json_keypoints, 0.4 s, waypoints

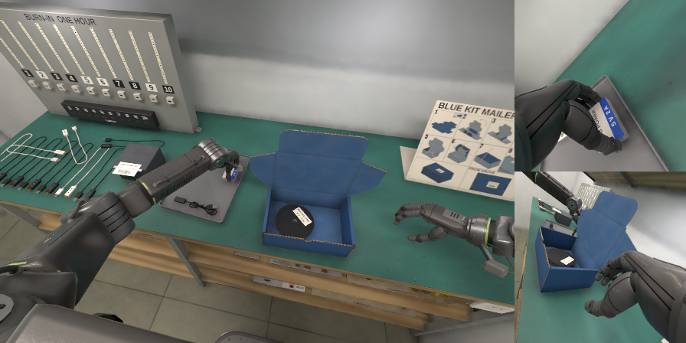R 449 -282 933, 3 42 -91, 63 70 34, 34, tips 13 16 105, 18 63 105, 4 63 105, -11 64 102, -23 65 92. L 628 211 823, 0 0 -100, -100 4 0, 65, tips 13 0 105, 18 -78 106, 3 -78 105, -10 -78 102, -23 -76 92. Base. Head 12 50. Camera 129 15 1451, 63 13 -77, 21 -98 0
{"right": {"points": [445.4, -332.0, 1042.0, 432.0, -301.0, 923.7, 466.2, -263.0, 942.3], "thumb": [12.7, 15.9, 104.5], "index": [17.9, 62.7, 105.4], "middle": [3.8, 63.1, 105.0], "ring": [-10.7, 63.7, 102.2], "little": [-22.7, 65.3, 91.9]}, "left": {"points": [627.9, 211.0, 943.3, 585.2, 212.6, 823.4, 670.0, 208.9, 823.2], "thumb": [13.4, -0.3, 104.5], "index": [17.7, -77.5, 105.6], "middle": [3.4, -78.0, 105.0], "ring": [-10.5, -78.3, 102.0], "little": [-23.4, -75.7, 91.5]}, "base": [0.0, 0.0, 0.000], "head": [0.208, 0.873]}

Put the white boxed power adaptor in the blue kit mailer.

{"right": {"points": [445.5, -331.9, 1041.9, 432.0, -301.0, 923.6, 466.3, -262.9, 942.2], "thumb": [12.8, 16.0, 104.6], "index": [17.9, 62.4, 105.3], "middle": [3.8, 62.6, 104.9], "ring": [-10.7, 63.3, 102.2], "little": [-22.8, 64.9, 91.9]}, "left": {"points": [627.8, 211.2, 949.6, 592.3, 212.5, 829.7, 662.6, 209.4, 829.5], "thumb": [12.4, -22.3, 103.6], "index": [16.8, -68.1, 106.6], "middle": [3.9, -70.3, 104.4], "ring": [-10.0, -74.2, 102.1], "little": [-23.5, -75.6, 91.6]}, "base": [0.0, -0.1, 0.000]}
